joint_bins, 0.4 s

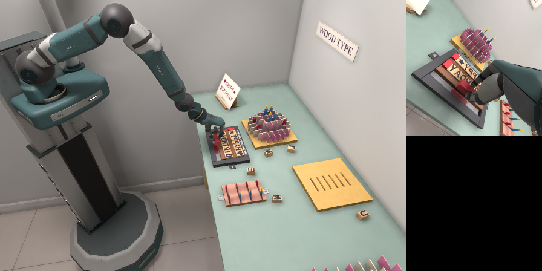R joints -41 61 96 -17 -8, 516 405 67, 9 -3 -100, 68 73 4, 5, tips 15 32 124, 16 58 126, 7 45 63. Torso joints 817. Base. Camera 1028 -271 824, -49 57 -66, 78 62 -5

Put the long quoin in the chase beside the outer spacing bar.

130 127 131 126 127 0 128 128 128 128 128 128 128 128 128 128 128 128 128
